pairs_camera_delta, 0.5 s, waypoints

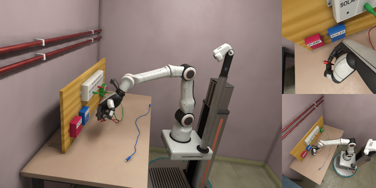R -228 167 1170, -11 89 -44, -79 20 59, 0, tips 24 52 154, 27 80 156, 9 64 89, -14 61 80, -31 59 72. Base. Camera 757, 12 -92 -37

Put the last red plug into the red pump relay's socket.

position x=-61 y=+27 z=-7 rotation rx=+2.3 ry=+31.8 rz=+8.0 grip=+1 thumb thumb_x=+2 thumb_y=+9 thumb_z=-3 index index_x=+1 index_y=-9 index_z=-4 middle middle_x=+0 middle_y=+0 middle_z=+0 ring ring_x=+0 ring_y=+0 ring_z=+0 little little_x=+1 little_y=+0 little_z=+0 | base forward=+0 left=+0 turn_left=+0.0
